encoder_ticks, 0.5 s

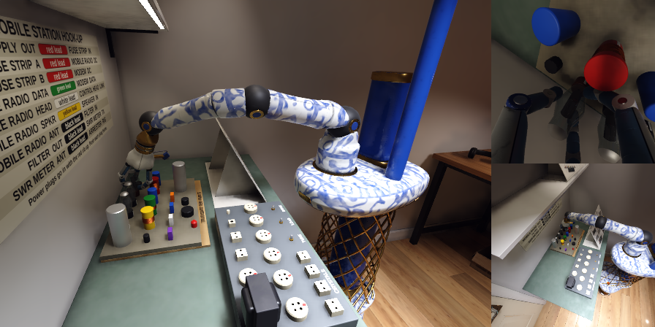R joints 4 72 -44 49 40 47 -111, 725 -301 74, 30 -31 -90, 28 93 -22, 35, tips 0 -26 147, 22 13 147, -23 13 148. Torso joints 577. Base. Camera 756 566 497, -45 -80 -40, -88 48 3
2096,2865,1545,2609,2498,2577,783,35,0,-26,147,22,13,147,-23,13,148,577,0,0,2048

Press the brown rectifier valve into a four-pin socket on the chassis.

2095,2842,1541,2607,2487,2600,785,17,0,-5,136,-5,-3,130,5,-3,131,577,0,0,2048
